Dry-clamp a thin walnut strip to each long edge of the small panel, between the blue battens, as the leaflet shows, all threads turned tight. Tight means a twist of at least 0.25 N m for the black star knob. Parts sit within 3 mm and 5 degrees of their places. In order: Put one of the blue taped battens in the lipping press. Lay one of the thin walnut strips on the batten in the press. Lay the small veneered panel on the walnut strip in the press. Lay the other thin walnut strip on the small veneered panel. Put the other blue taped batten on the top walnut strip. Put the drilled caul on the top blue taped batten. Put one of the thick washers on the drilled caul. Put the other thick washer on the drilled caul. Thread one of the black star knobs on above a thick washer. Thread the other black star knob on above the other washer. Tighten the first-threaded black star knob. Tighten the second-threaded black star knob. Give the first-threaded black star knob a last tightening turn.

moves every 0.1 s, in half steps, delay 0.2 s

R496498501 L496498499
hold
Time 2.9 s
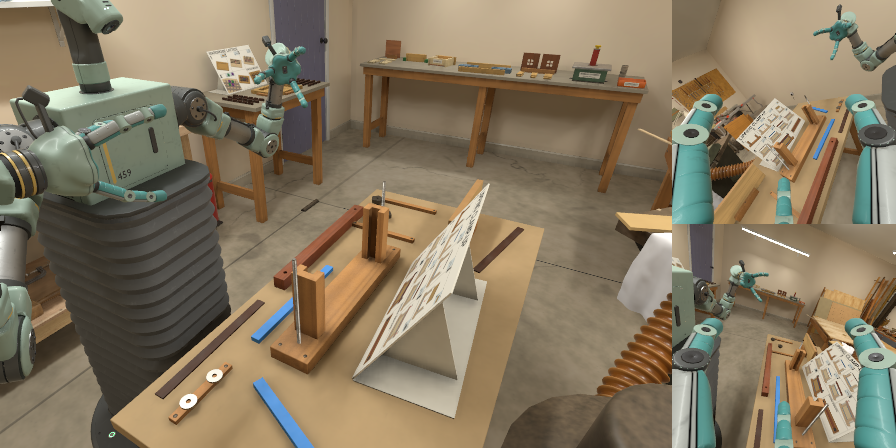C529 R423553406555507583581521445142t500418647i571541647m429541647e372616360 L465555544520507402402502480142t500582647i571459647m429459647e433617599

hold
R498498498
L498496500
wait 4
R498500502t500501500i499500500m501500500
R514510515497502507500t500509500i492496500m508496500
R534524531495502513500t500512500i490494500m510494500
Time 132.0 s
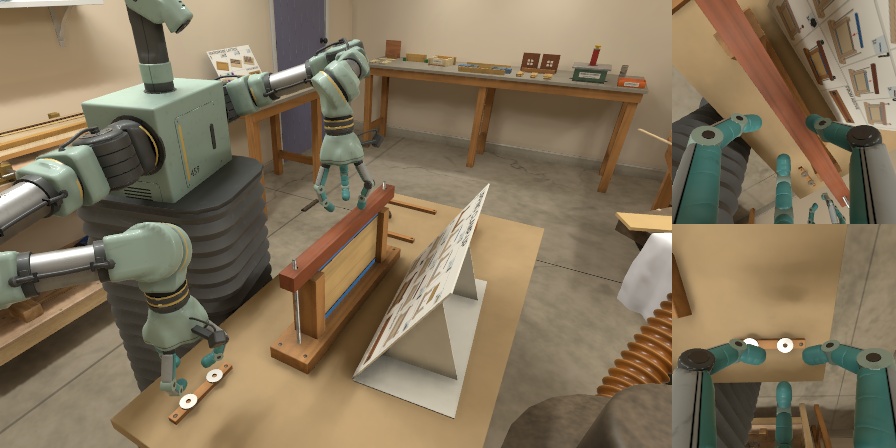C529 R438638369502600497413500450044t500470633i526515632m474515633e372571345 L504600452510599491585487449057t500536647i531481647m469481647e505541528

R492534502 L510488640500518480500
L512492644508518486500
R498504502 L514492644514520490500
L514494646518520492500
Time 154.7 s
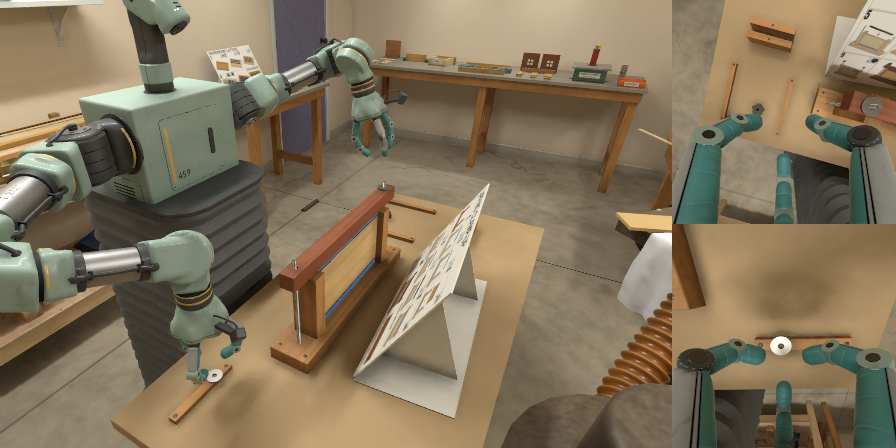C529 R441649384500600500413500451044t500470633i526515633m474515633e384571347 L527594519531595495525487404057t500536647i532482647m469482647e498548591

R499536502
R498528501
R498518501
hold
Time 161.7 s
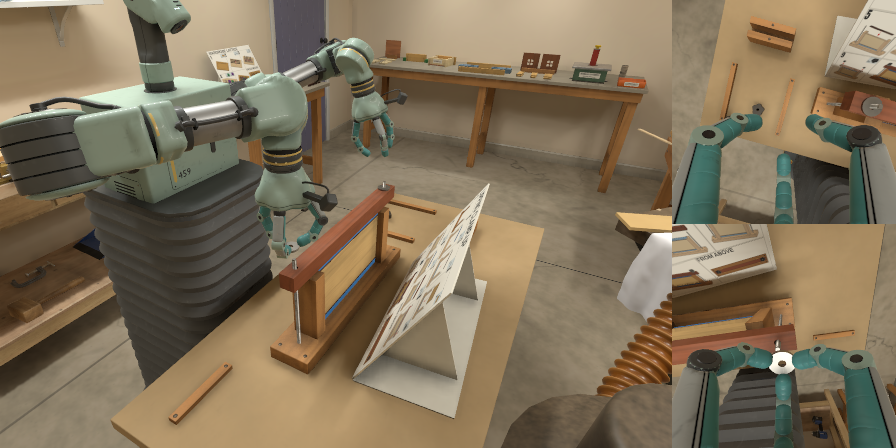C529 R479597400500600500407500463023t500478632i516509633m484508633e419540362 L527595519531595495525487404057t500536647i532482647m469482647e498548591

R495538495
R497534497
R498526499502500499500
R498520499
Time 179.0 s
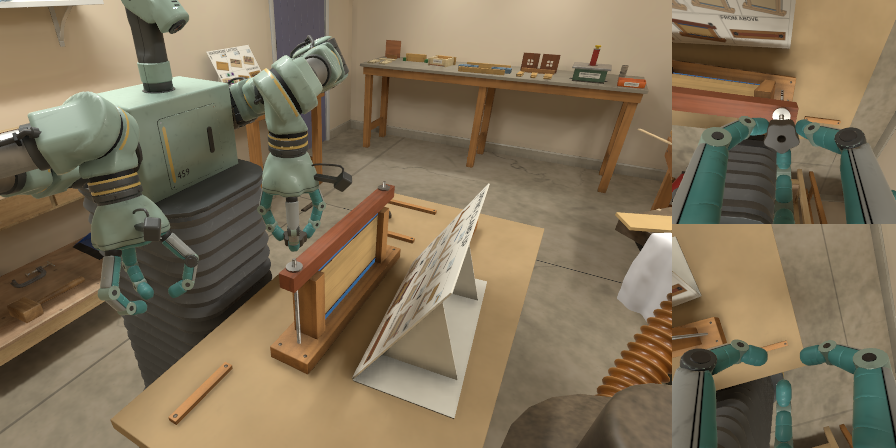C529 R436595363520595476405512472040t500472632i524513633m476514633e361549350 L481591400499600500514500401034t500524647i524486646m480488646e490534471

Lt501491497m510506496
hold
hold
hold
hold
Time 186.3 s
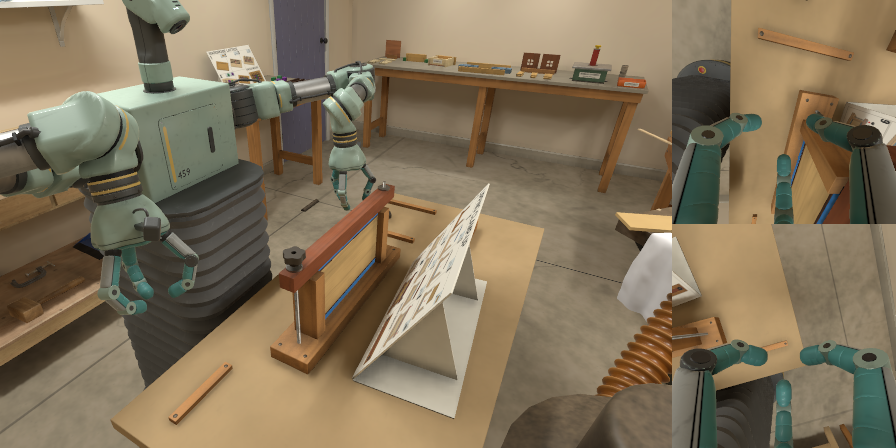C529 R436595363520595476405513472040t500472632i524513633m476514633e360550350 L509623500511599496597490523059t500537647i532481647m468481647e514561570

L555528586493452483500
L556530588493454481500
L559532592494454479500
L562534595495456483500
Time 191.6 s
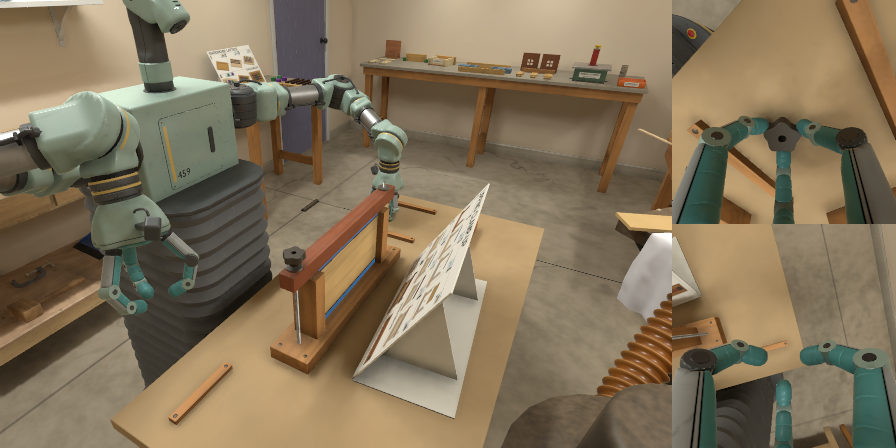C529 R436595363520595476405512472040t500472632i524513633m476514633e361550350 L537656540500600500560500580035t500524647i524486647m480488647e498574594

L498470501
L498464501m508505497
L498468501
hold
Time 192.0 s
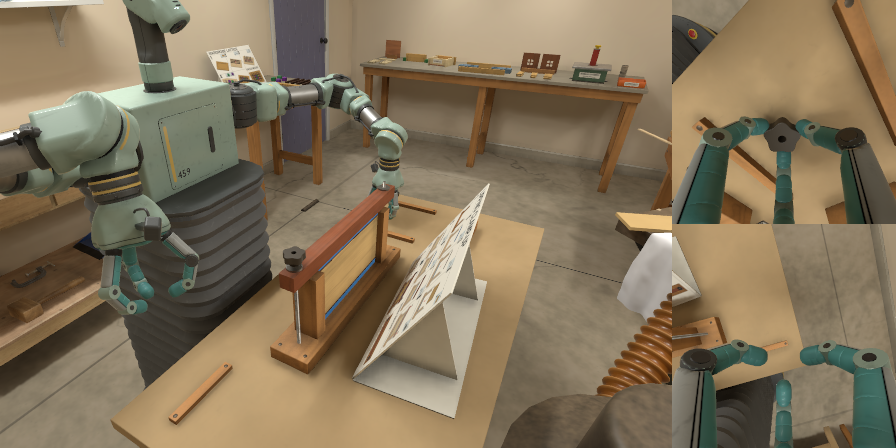C529 R436595363520595476405512472040t500472632i524513633m476514633e361550350 L537654540500600500560500580034t500524647i524485647m480488647e498573594

hold
hold
hold
hold
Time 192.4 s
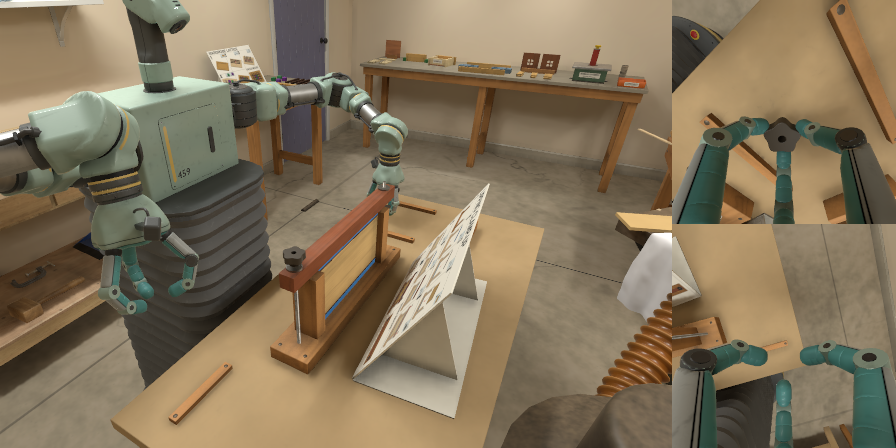C529 R436595363520595476405513472040t500472632i524513633m476514633e361550350 L537651540500600500560500580034t500524647i524485647m480488647e497572595

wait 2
L496472493500498494500
L493448483501494487500
L488422466499488475500
L485412452497484468500
L483406440494480462500
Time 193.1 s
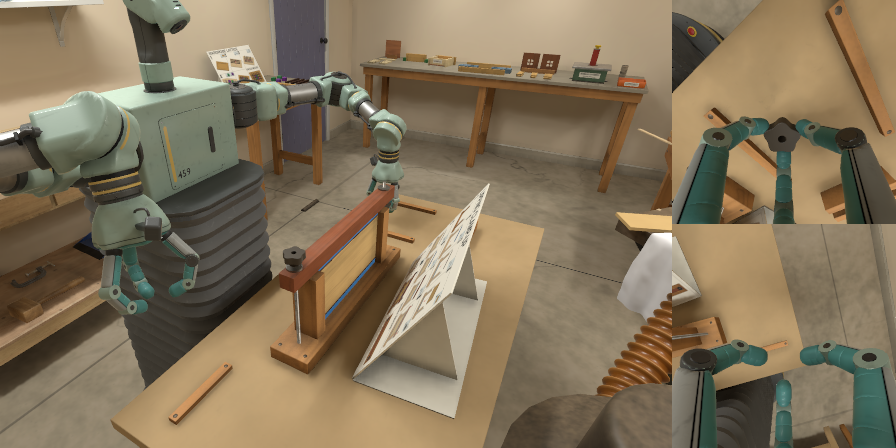C529 R436595363519595476405512472040t500472632i524513633m476514633e361550350 L537648539502600500559499581034t500524647i524485647m480488647e497572596

L481406433491476461500
L481402422487472468500
L480398414484468480500e538466456
L481394410483466490500e547460445
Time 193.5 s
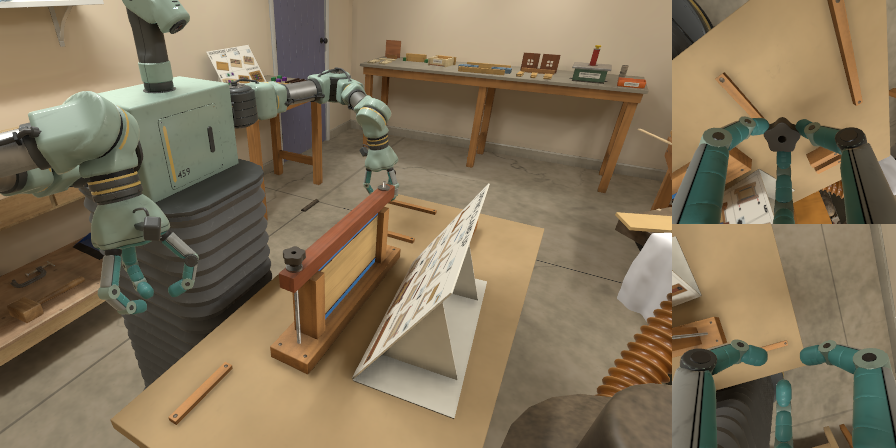C529 R436595363520595476405513472040t500472632i524513633m476514633e361550350 L535632529524597499548489587034t500524647i524485647m480488647e496569596

L482392405481466497500
L480392406482464501500
L480392406481464507500i490507496
L481396408486466518500t500491497i488508495m510505496
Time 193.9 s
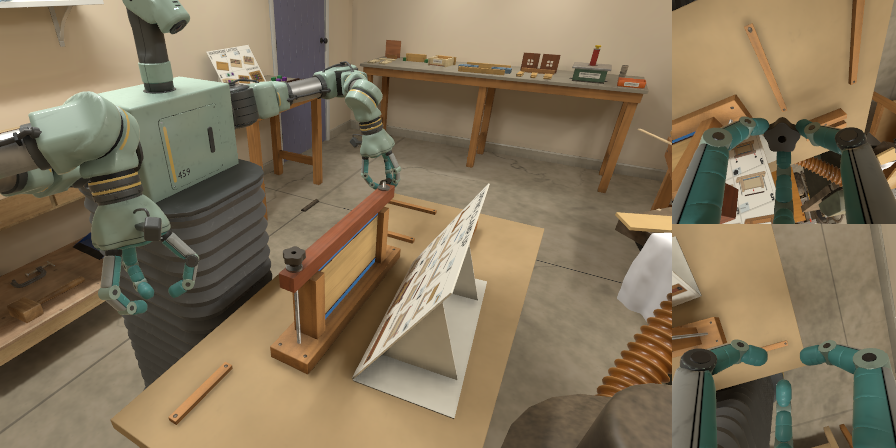C529 R436595363519595476405512472040t500472632i524513633m476514633e361550350 L533616515531595495530496595034t500524647i524485647m480488647e503564589

L484402411493470527500i487509495m511506495
L487410416499474535500t500490497i487509494m512506495
L486418419504478538500t500491497i488508495m510506495
L487428423508482535500t500493498i491506496m508504497
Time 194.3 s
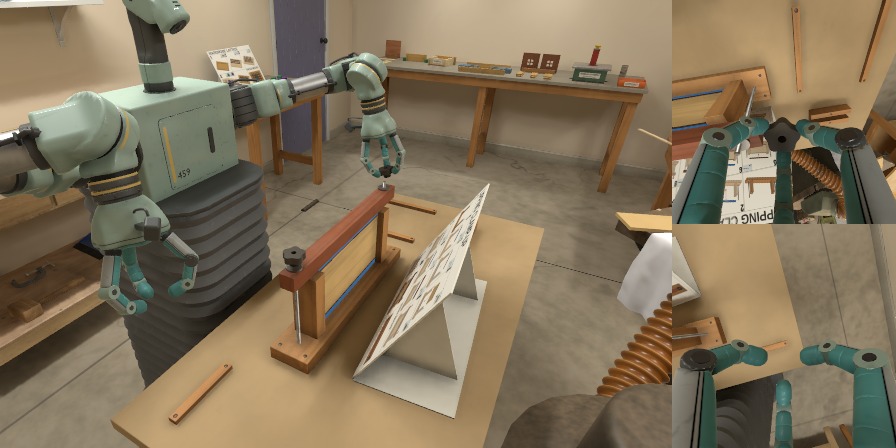C529 R436595363520595476405512472040t500472632i524513633m476514633e361550350 L531602502525597493514504599034t500524647i524486647m480488647e511556575

L486440427509484531500
L489472447508490521500i490506496m507504497
L493502467
L496518487
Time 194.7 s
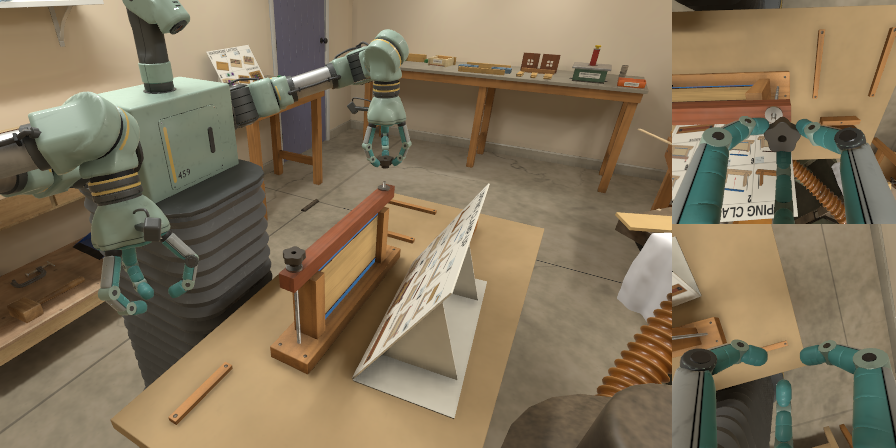C529 R436595363519595476405512472040t500472632i524513633m476514633e361550350 L528589488504600499501501600034t500524647i524486647m480488647e516548558

L498514499
L499504502498500501500
hold
hold
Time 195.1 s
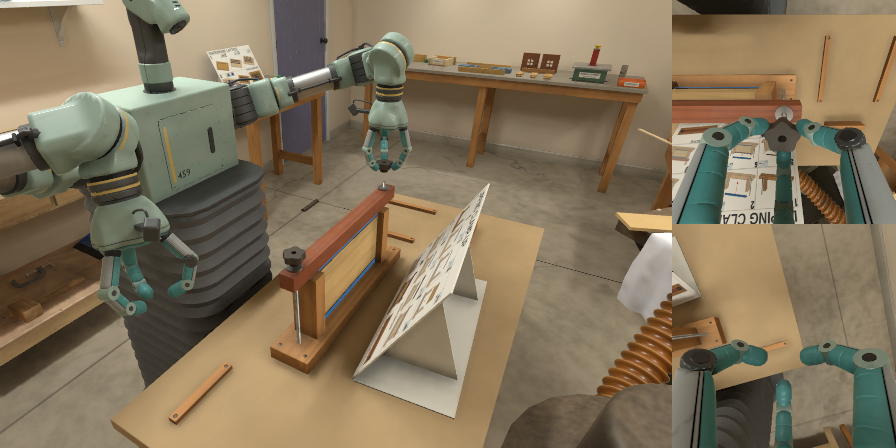C529 R436595363520595476405513472040t500472632i524513633m476514633e360550350 L528591485501600500500500600034t500524647i524486647m480488647e517547553

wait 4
L499500504
hold
hold
hold
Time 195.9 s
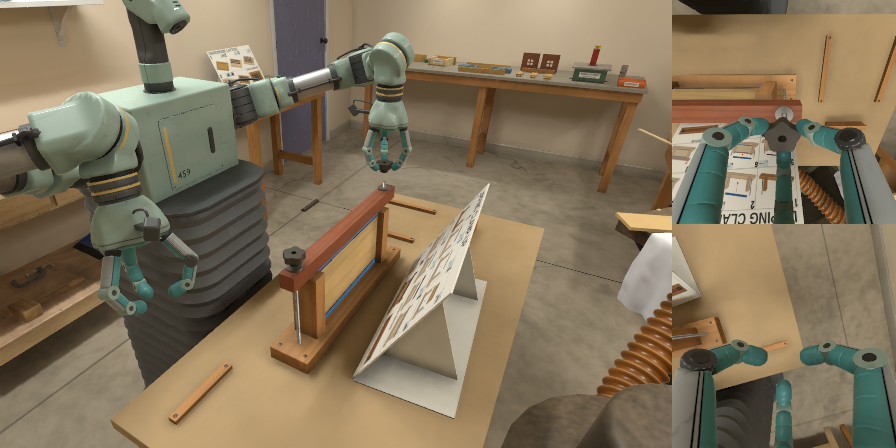C529 R436595363520595476405513472040t500472632i524513633m476514633e360550350 L528591485501600500500500600034t500524647i524486647m480488647e517548553

hold
L499514504500498500500
L500530506
L500536506
L501532504
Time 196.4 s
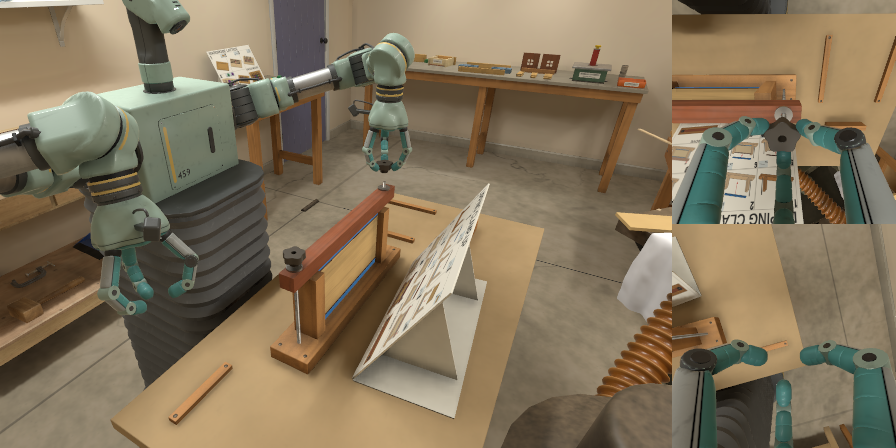C529 R436595363520595476405513472040t500472632i524513633m476514633e360550350 L528592485501600500500500600034t500524647i524486647m480488647e517548553

L499526502
L499520502
hold
hold
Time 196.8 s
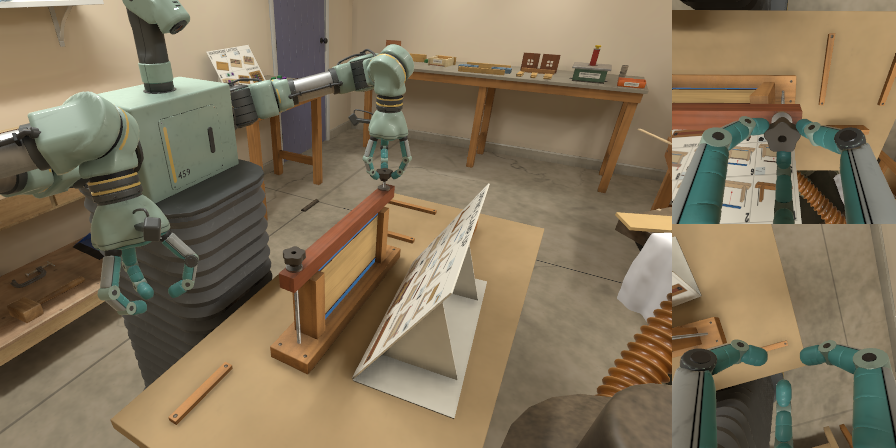C529 R436595363520595476405513472040t500472632i524513633m476514633e360550350 L528598486501600500499500600034t500524647i524486647m480488647e518552554

hold
hold
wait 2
Li489508496
hold
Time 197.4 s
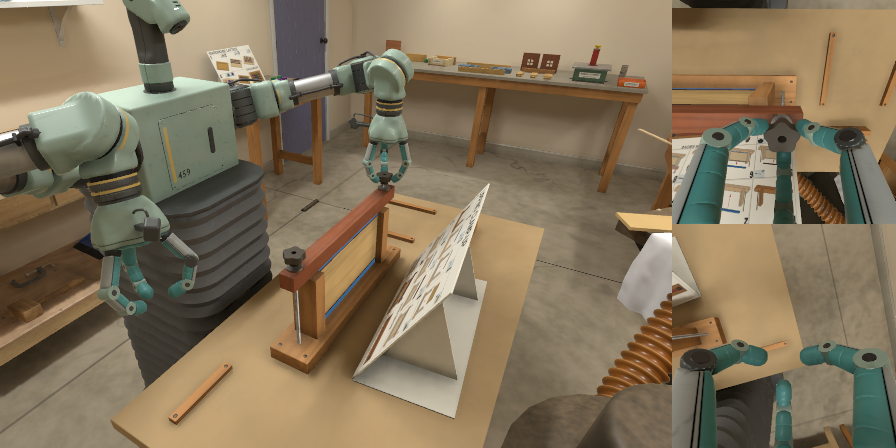C529 R436595363520595476405513472040t500472632i524513633m476514633e360550350 L528599486501600500499500600034t500524647i523485647m479488647e518553555

hold
L499504502
L499508502
L499508502
hold
Lt501492497i489508495m510505496
L497500503t501491497i488509495m511505496
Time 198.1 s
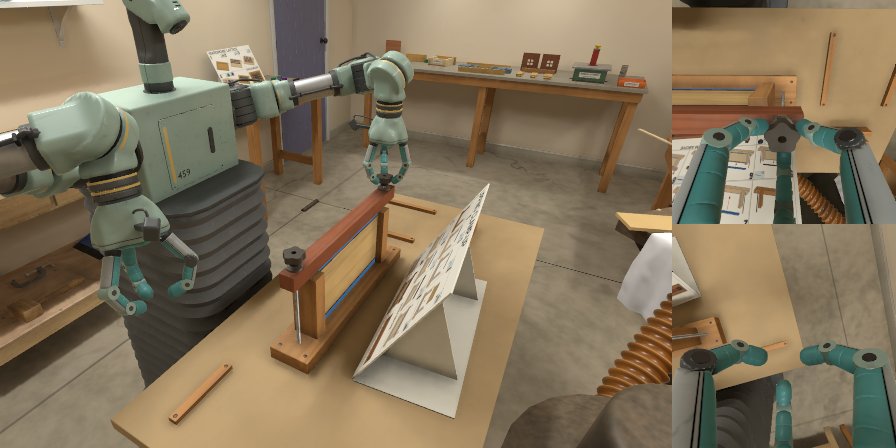C529 R436595363520595476405513472040t500472632i524513633m476514633e360550350 L528600485501600500499500600034t500524647i523485647m479487647e518554555

Lt501490496i487510494m512506495
Li488509494
hold
Li488509495
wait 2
Rt500498503i502502502m498501502
Rt500488509i512507510m488507510
Rt500470515i529517515m471517515
Rt500459512i538522512m462522512
Rt500461505i534520504m466520504
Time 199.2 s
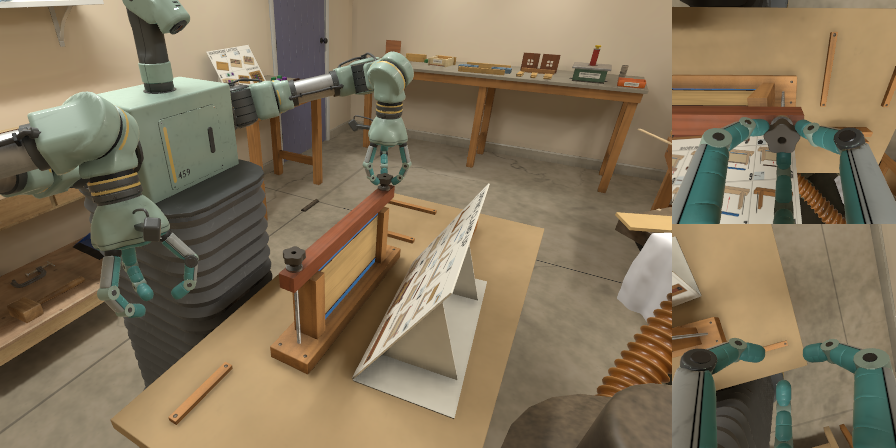C529 R436595363520595476405513472054t500465639i531517639m469517639e360550350 L528601485501600500499500600034t500523647i523485646m479487647e518554555

Rt500475500i521512499m479512499
Rt500487498i510506498m490506498
hold
Rt500497499
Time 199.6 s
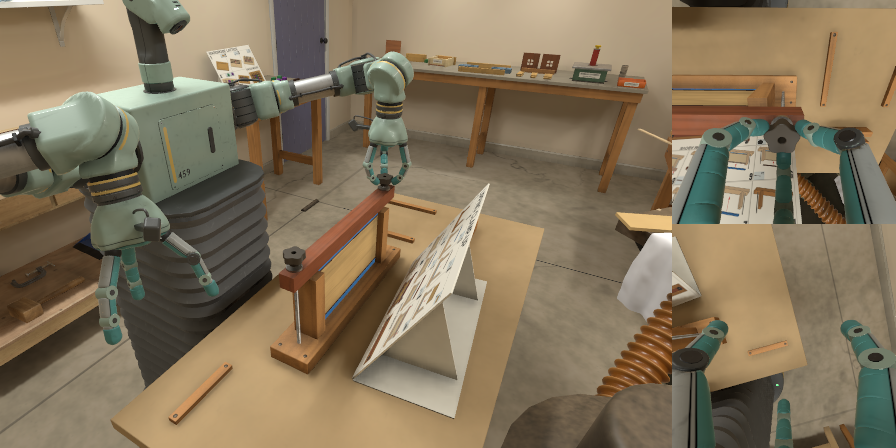C529 R436595363520595476405513472138t500423648i567539648m433539648e360550350 L528601485501600500499500600034t500523647i523485646m479487647e518554555

R501496504498498501500t500506500i496498500m504498500
R509494510499490502500t500515500i490494500m510494500
R518492520497480505500t500512500i490494500
R528492527498470507500t500509499i491495499m509495499
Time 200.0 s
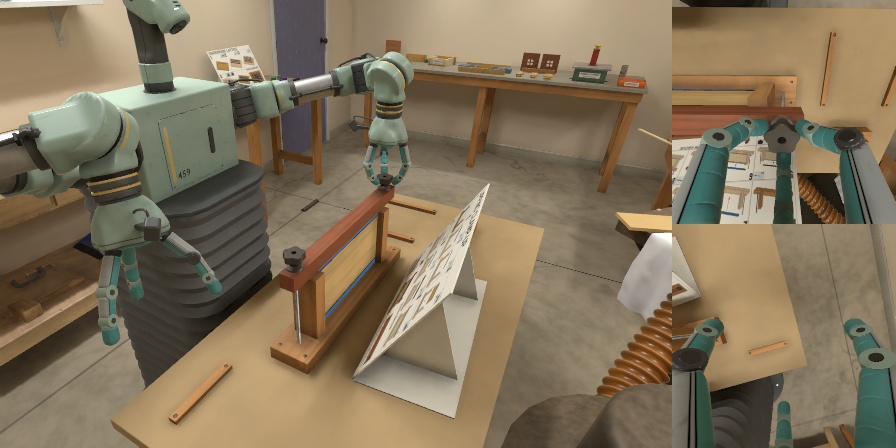C529 R436595363520595476405512472142t500422647i568540647m431539647e361550350 L528601485501600500499500600034t500523647i523485646m479487647e518554555

R534490534498462507500t500505499i491495499m509495499
R537490535496456507500t500504500i491495500m509495500 Lm513505495
R534490534494452508500t500505500i490494500m510494500
R532490533492450508500t500506500i489494500m511494500
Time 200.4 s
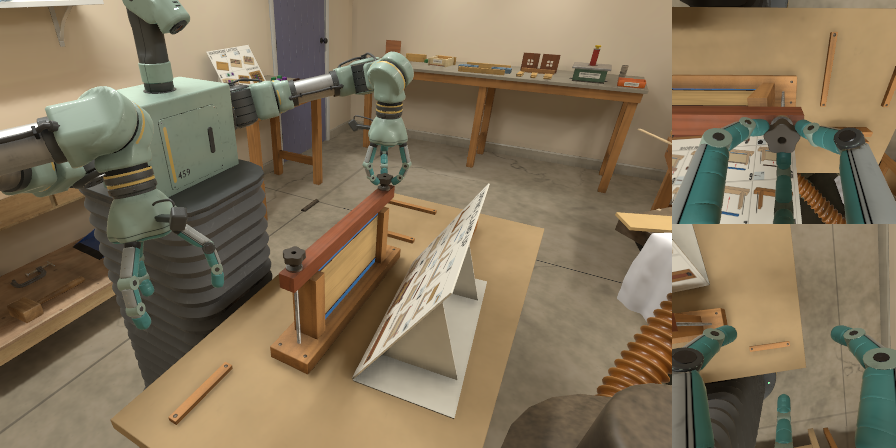C529 R441594367520595478410509457113t500435646i556532646m444532647e365547350 L528601485501600500499500600034t500523647i523485646m479487647e518554555

R529490531491450507500t500508500i490494500m510494500
R529490529491452507500t500508500i490494500m510494500
R526492528491452507500t500508500i490494500m510494500
R526492526491452507500t500508500i490494500m510494500
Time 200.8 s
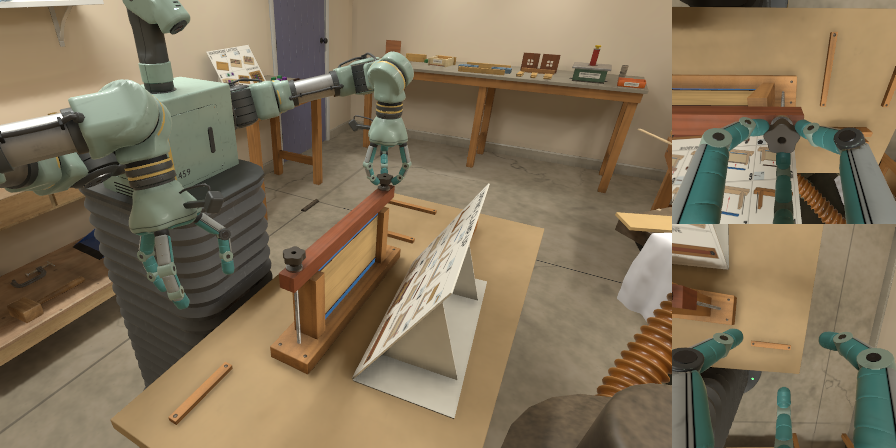C529 R446592372521595479425502434090t500442647i544525647m456525647e372544350 L528601485501600500499500600034t500523647i523485647m479487647e518554555

R526492526492452508500t500508500i490494500m511494500
R526492526491452507500t500511500i496498500m505498500e533478507
R525492524491452507500t500512500i496498500m505498500
R523492525491452507500t500512500m502499500
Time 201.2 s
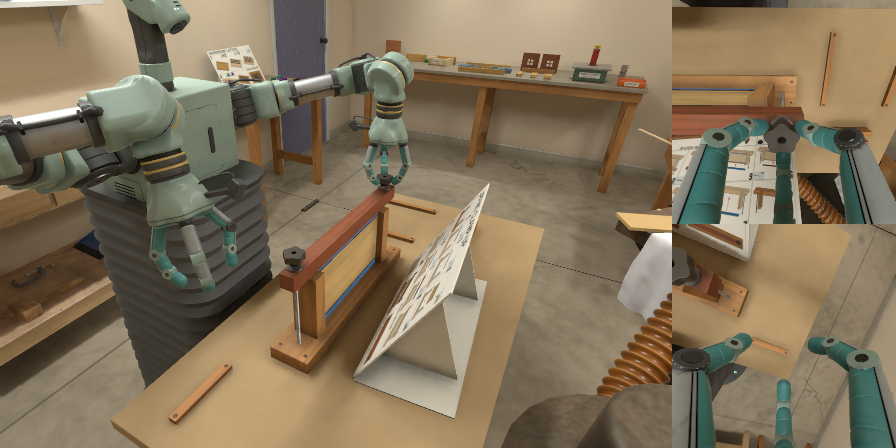C529 R451592376523595481445496417066t500452647i533519647m467519647e377541351 L528601485501600500499500600034t500523647i523485647m479487647e518554555

R523492523491452507500t500501500i495497499m505497499
R523492525490452507500t500502499i492496498m507496498
R523492525490452507500t500502500i498499500m501499500
R522492525490452507500t500507499i496498499m504498499
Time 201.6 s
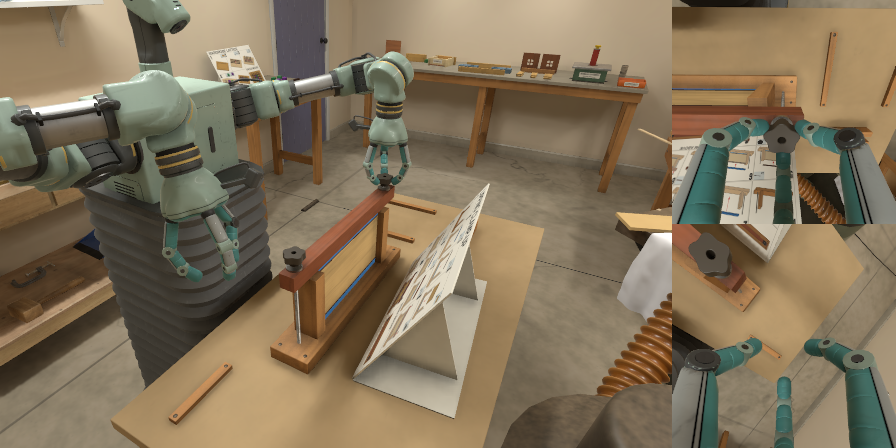C529 R455591379524595482469490406054t500462647i529517646m471517646e381538352 L528601485501600500499500600034t500523647i523485647m479487647e518554555

R521492523491450507500t500503500i504502501m496502501
R523492523491450507500
R523492523492452508500
R523494523493452510500
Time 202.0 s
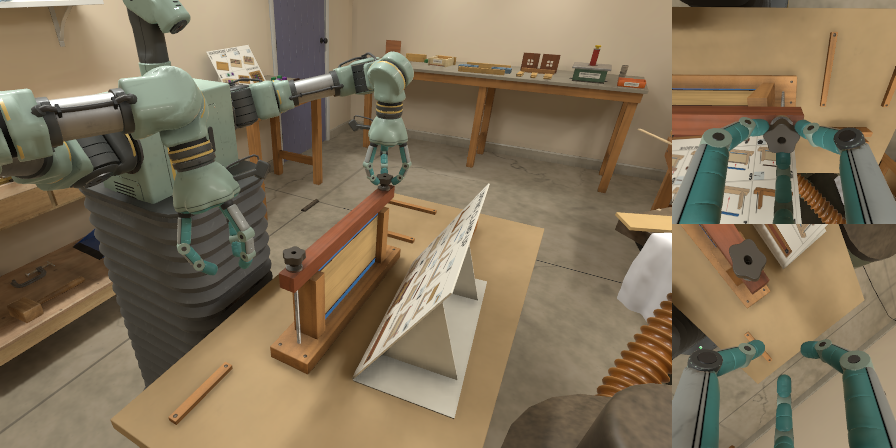C529 R459590383525595483495484401047t500467646i527516646m473516646e385536353 L528601485501600500499500600034t500523647i523485647m479487647e518554555

R523494525495452512500
R523494525496452514500
R525492524496452514500
R525492524497454513500
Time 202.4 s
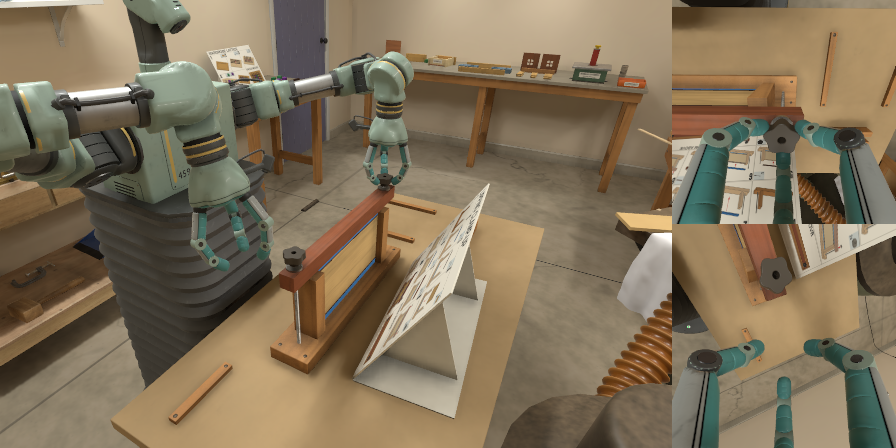C529 R463589386523596486522481404052t500466646i529517646m471517646e390533355 L528601485501600500499500600034t500523647i523485647m479487647e518554555

R525494524497452513500
R525494524500454515500
R525494524500452515500
R526494526500452515500
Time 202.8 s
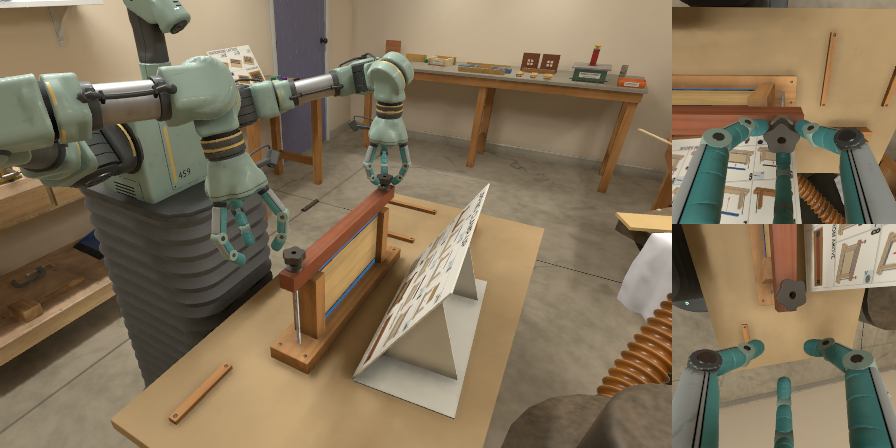C529 R467589390519598490548482414052t500466646i529517646m471517646e396531357 L528601485501600500499500600034t500523647i523485647m479487647e518554555

R528494525502452516500
R530496527502454516500
R531496529502454516500 Lt500492497m514506495
R531498531502454516500
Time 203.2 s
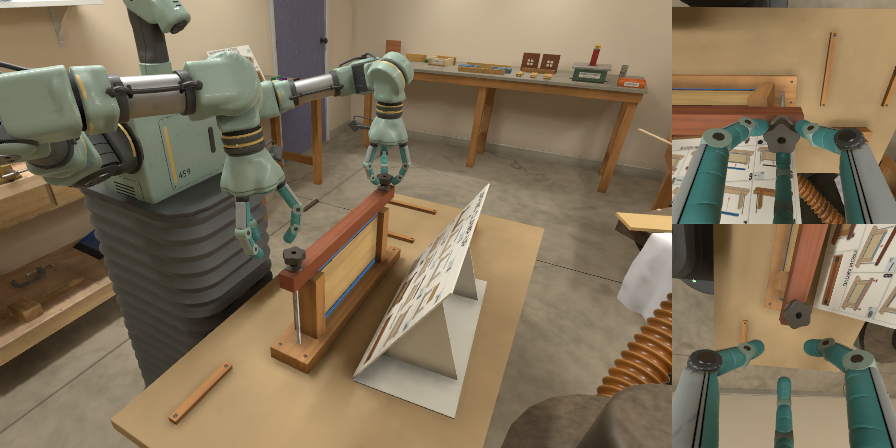C529 R471588394512599494570487430052t500466646i529517646m471517646e403529360 L528601485501600500499500600034t500523647i523485647m479487647e518554555

R533502530504456515500
R531506531504460513500
R528512527503464512500
R518522520502474508500
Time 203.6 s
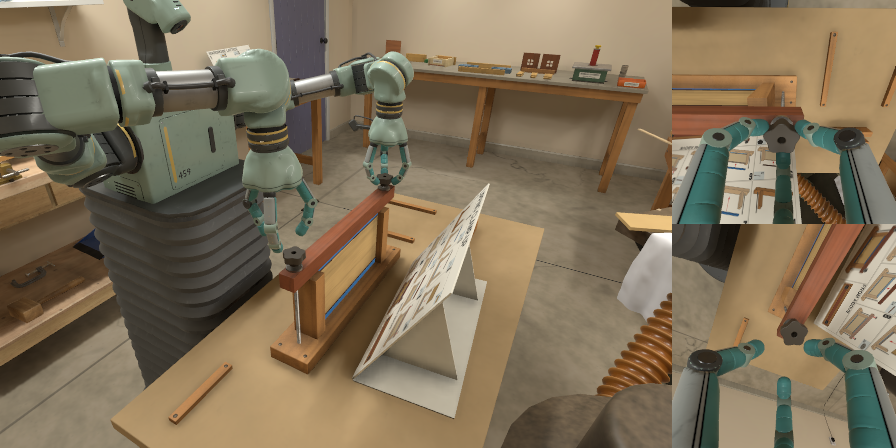C529 R477588399504600498586495449052t500466646i529517646m471517646e412528364 L528601485501600500499500600034t500523647i523485647m479487647e518554555

R510528512501484504500 L497498503502500499500
R504522505
R499512502
hold
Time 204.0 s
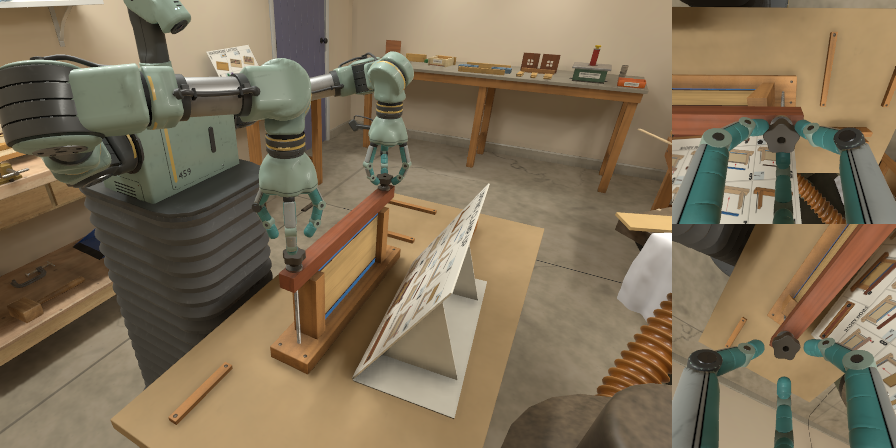C529 R480591402500600500592500461052t500466646i529517646m471517646e418529367 L528601486500600500499500600034t500523647i523485647m479487647e518554555

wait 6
R499496502
hold
hold
hold
R499500502
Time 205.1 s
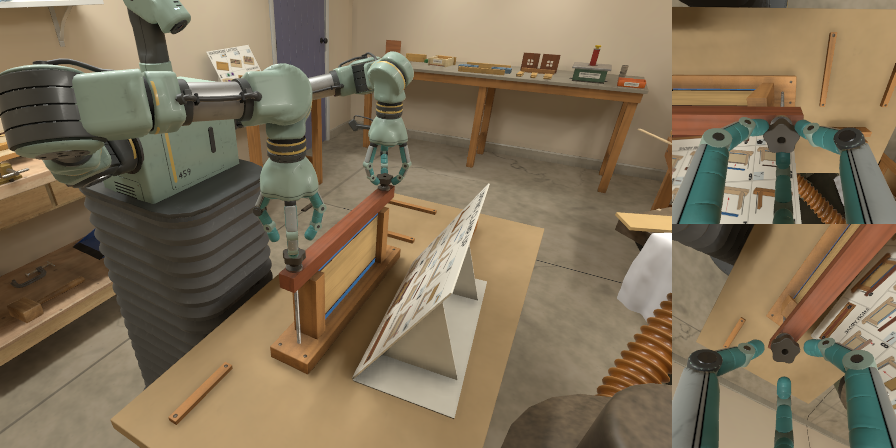C529 R480593402500600500592500462052t500466646i529517646m471517646e419530367 L528601486501600500499500600034t500523647i523485647m479487647e518553554

R498514501
R500530500
R499540498
R498540501
R498528501502500499500
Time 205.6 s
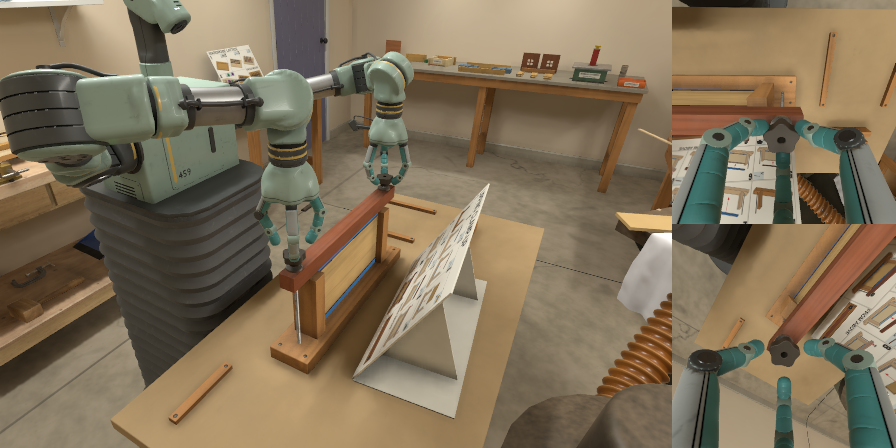C529 R480596402500600500592500462052t500466646i529517646m471517646e419531366 L528601486501600500499500600034t500523647i523485647m479487647e518553554

hold
hold
hold
hold
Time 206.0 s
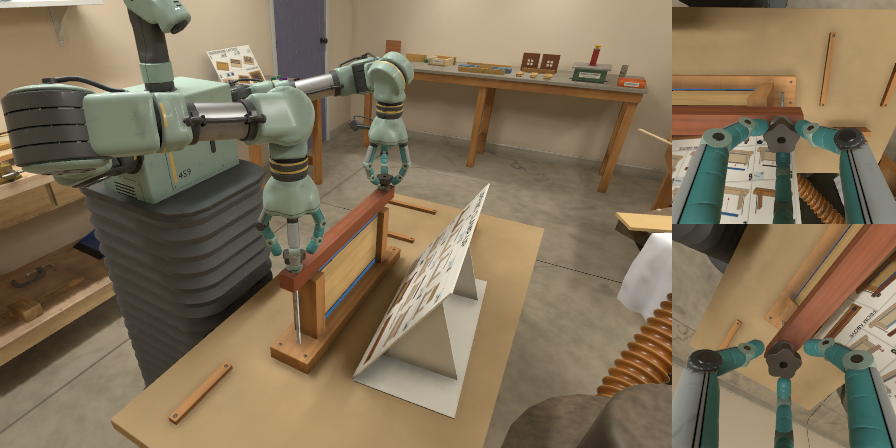C529 R481600402500600500592500462052t500466646i529517646m471517646e420534365 L528601486501600500499500600034t500523647i523485647m479487647e518553554

R496498501500544500500t500507500i493496500m507496500 L499500502500544500500t500494498i490509496m512505495
R496498501500586500500t500501500i497498499m503498499 L499500502500586500500t500495498i491508496m511505495
R496498501500622500500t500509498i488493496m512493496 L499500502500622500500
R496498501500636500500t500504500i496498500m504498500 L499500502502636499500i492507496m510504496
R498498501500642500500t500503501i498499501m502499501 L501500502502642499500
